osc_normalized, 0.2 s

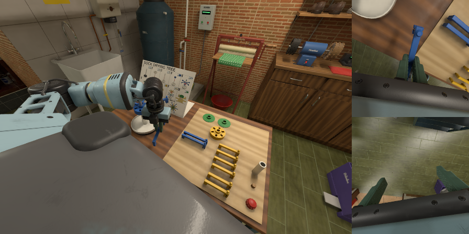R 367 -403 1197, 1 1 -100, 86 51 1, 110. L 362 360 974, 1 -1 -100, 44 -90 1, 11. Base. Head 39 44. Camera 107 52 1424, 56 46 -69, 63 -78 0

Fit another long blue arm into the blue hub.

[0.000, 0.000, 0.000, 0.000, 0.000, 0.000, -1.00, -0.053, 0.173, 0.055, 0.001, 0.005, 0.419, 1.00, 0.000, 0.000, 0.000, 0.000, 0.000]
